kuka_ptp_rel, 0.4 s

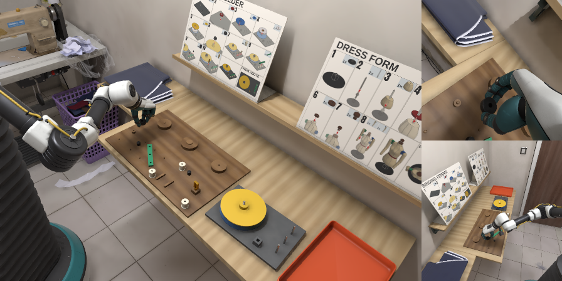R joints -13 55 108 34 -54 31, 415 -462 86, 0 -1 -100, 98 -18 0, 22, tips 15 28 124, 24 66 125, 6 65 125, -10 42 56, -22 41 51. Torso joints 435. Base. Camera -520 -968 919, 73 17 -66, 29 -95 8

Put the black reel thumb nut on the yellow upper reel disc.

PTP_REL {A1 -0.01, A2 -0.06, A3 0.19, A4 -0.18, A5 -0.17, A6 0.12}
GRIP(7.2)
SET_base({forward -10.0, left -44.5, turn_left -1.66})
